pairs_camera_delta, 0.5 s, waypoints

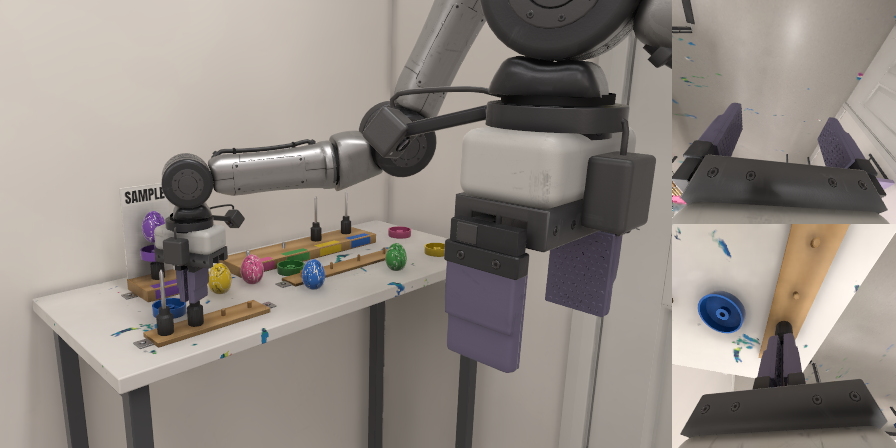R -218 103 932, 0 97 25, 94 9 -34, 5. L 113 49 345, -1 97 25, 73 -16 66, 94. Base. Camera 396, 0 -97 -25

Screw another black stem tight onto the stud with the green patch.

R: position x=+5 y=-40 z=+7 rotation rx=+0.0 ry=-2.3 rz=-0.6 grip=-5 | L: position x=+0 y=+0 z=+0 | base forward=+0 left=+0 turn_left=+0.0
